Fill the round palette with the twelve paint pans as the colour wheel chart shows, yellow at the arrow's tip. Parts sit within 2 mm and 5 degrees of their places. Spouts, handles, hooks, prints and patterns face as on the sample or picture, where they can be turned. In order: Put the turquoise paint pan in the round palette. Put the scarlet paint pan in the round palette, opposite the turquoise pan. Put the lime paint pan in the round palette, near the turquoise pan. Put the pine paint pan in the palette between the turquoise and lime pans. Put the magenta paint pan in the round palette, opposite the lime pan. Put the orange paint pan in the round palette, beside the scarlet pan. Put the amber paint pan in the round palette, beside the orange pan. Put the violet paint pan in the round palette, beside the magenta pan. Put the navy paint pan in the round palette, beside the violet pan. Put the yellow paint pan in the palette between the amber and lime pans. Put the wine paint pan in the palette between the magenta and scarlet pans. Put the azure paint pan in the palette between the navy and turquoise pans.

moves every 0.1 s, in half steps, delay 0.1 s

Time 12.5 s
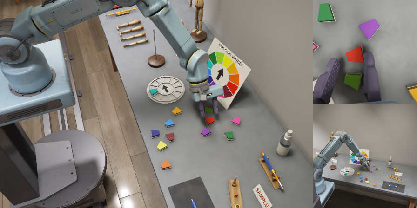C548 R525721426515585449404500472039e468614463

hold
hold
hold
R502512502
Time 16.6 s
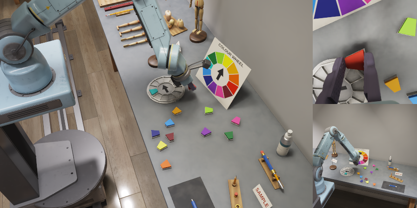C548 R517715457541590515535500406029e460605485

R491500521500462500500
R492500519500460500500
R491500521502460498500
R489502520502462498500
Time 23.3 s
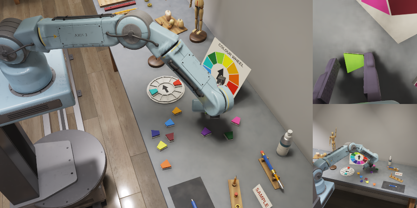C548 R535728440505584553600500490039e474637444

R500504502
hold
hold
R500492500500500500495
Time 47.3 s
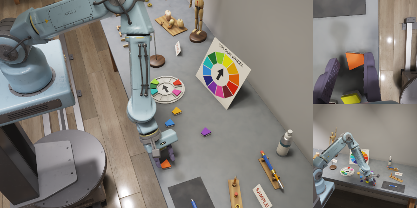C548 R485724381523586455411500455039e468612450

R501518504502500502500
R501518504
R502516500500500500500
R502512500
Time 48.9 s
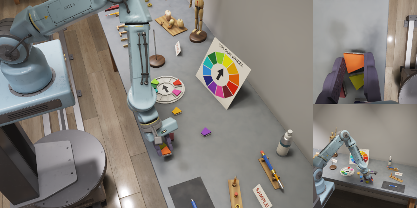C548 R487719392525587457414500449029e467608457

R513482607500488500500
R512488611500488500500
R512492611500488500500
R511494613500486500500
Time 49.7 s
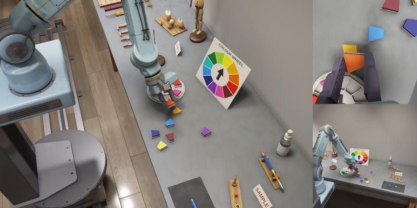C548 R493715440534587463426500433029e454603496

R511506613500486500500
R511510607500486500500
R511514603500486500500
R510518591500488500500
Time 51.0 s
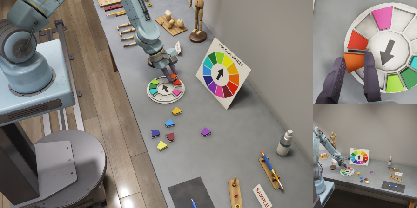C548 R497722478540587470440500420029e441609520

R502510498
R502514500
R500514500
R500514500
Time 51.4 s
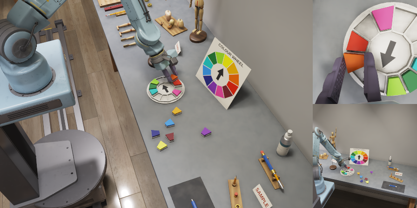C548 R498724478540587470440500420029e442611520

R500512500
R500508500
hold
hold
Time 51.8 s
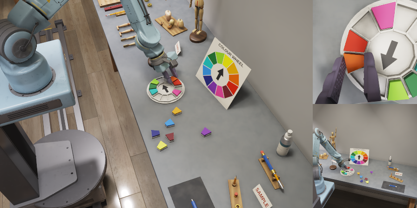C548 R497726478540587470440500420029e443614521

R500500500500498500510
R500500500500498500506
hold
hold
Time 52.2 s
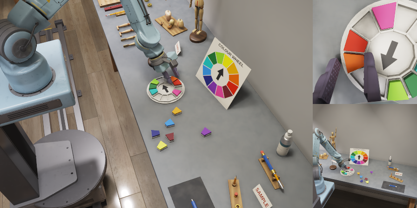C548 R497726478540587471441500419036e443614521

hold
hold
R500488498
R499474496500502500504
R498462483500504500500
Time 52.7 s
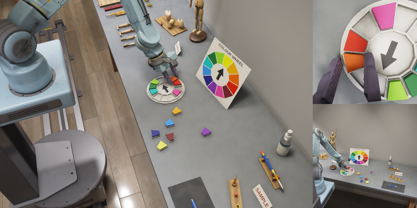C548 R497726478540587471441500419035e442613521

R499460467500506500500
R503466441500510500500
R503474423500512500500
R501486414500512500500
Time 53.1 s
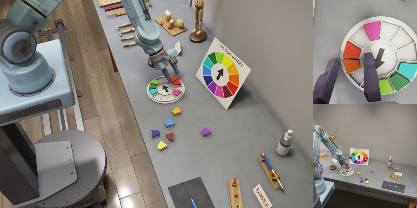C548 R497718470539587469437500422039e443605515

R501494412500512500500
R502504410500514500500
R501512414500514500500
R501522424500512500500e538518449
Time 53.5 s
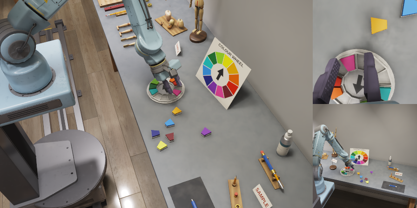C548 R497716451536587465430500429039e450604504

R502528437500512500500
R501530459500510500500
R501526480500508500500
R499514494
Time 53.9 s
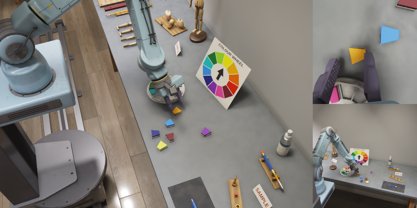C548 R498722438532587462424500435039e458609495

hold
hold
R500500500
R500502500
R502510500
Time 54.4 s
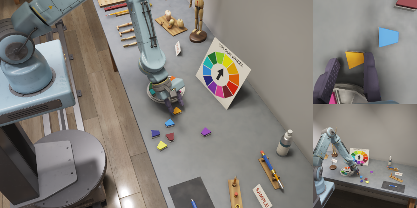C548 R498723437532587462423500436039e459611495

R503518503
R502520502
R502516502
R502510500
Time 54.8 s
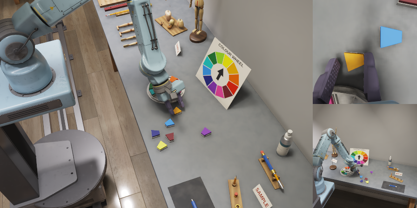C548 R498727437532587462423500436039e460614496

R500506500498500500486
R500504500
R500504500
hold
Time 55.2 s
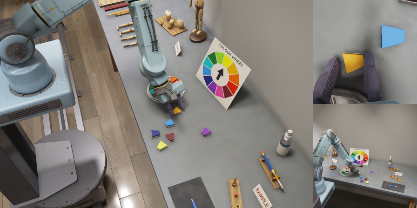C548 R498728438532586461423500436039e460616497

hold
hold
hold
hold
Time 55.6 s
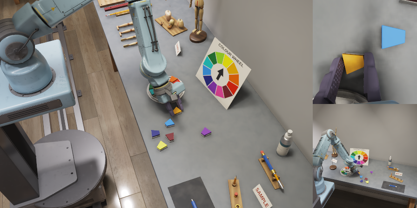C548 R498728437532586461423500436029e460616497

hold
R500488500500500500495
R500474502500498500500
R499460514502490500500
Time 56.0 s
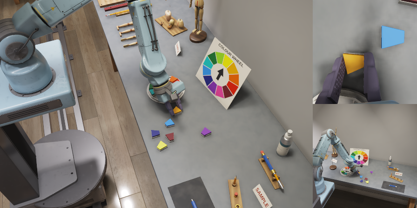C548 R498727437532586461423500436029e460615497

R498454528500480500500
R493456556500472500500
R490464580500466500500
R489476592500462500500
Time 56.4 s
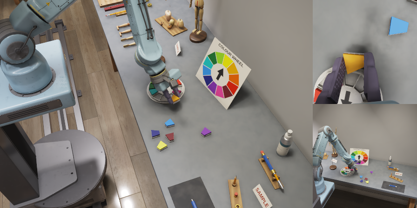C548 R497718447538587467435500424029e454606499

R489488594500462500500
R488500600500460500500
R487508595500460500500
R488518581500462500500
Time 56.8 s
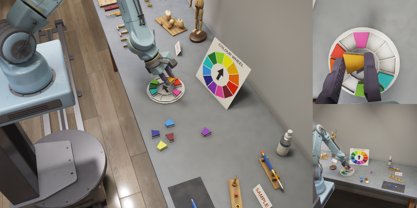C548 R495716468546586480460500408029e444603512

R491526566502464500500
R495530542502468500500
R497526522500474500500
R498516508500486500500e508514502
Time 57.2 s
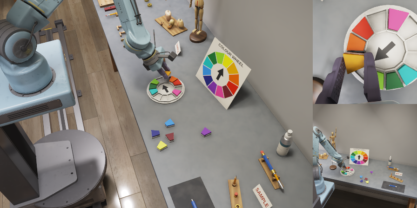C548 R493721480549587492484500401029e440609521

hold
hold
hold
R502508500500498500500
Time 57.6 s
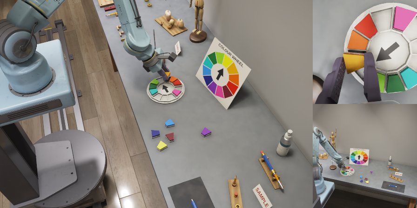C548 R493722480550587494488500401029e441611521

R502516500
R502518500
R500514500500500498500
R500512500
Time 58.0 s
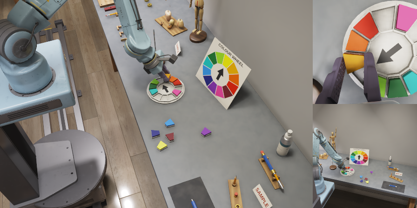C548 R493725480550587495489500401029e442613521

R500512500
hold
R500504500
R500504500
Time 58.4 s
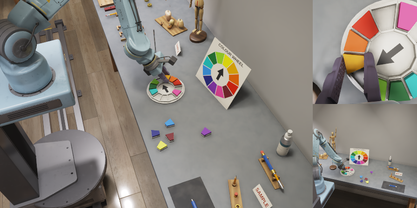C548 R493727480551586495489500401029e442616523

hold
R500504500500500502510
R500504500500500502505
hold
hold
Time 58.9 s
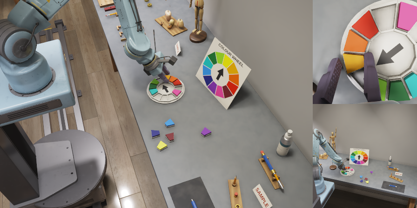C548 R493727480550586495489500401034e442616522

hold
hold
R500492498
R501478494500500500505
R508466481500506500500
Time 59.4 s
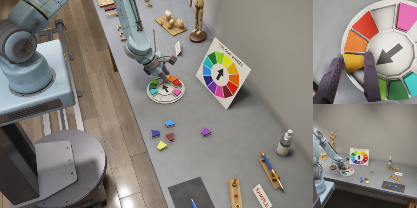C548 R493725480550586495489500401034e442615522

R514464464500512500500
R526468440500518500500
R534478424500522500500
R539484417500524498500
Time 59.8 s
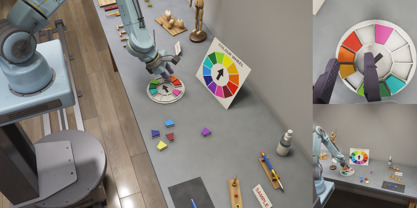C548 R497718470550586490479500402039e444608516

R538488414500524498500
R536492416498524500500
R538494414498524500500
R537496416500524498500
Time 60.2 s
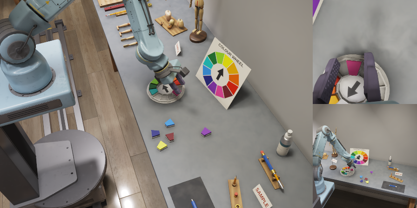C548 R505716452547586480462500408039e453606503

R538500414500524498500
R537502416500524500500
R537506416500524500500
R536508414498524498500
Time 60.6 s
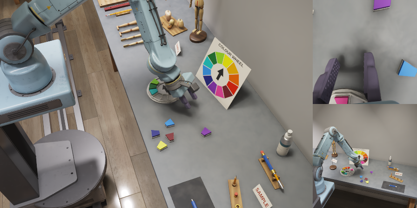C548 R513716433543586472445500416039e460607487

R535512418498524498500
R530516429500522500500
R524522438500522500500
R517524461500518498500
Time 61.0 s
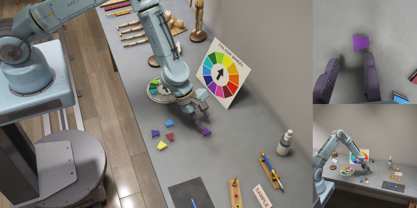C548 R520720416538585464431500427039e466610470

R509522479500516498500
R502514490
R500504498498502500500
R500500500
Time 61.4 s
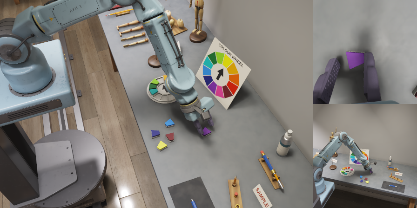C548 R522723412535585461425501434039e469614465

hold
R500502500
R502510502
R503518503500498502500
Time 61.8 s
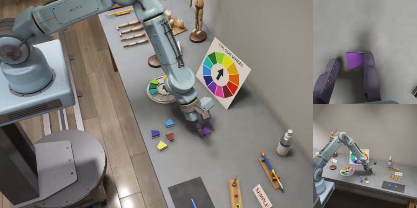C548 R522724412536585460425500434039e469615466

R503520503
R502516500
R500512500
R500506500500500500486
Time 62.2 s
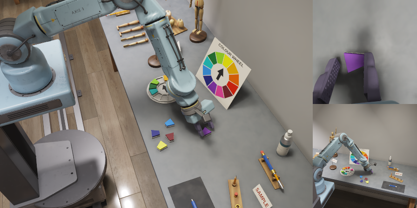C548 R523728412535585460426499433039e470618466

R500504500
hold
R500502500
hold
R500502500500500500495
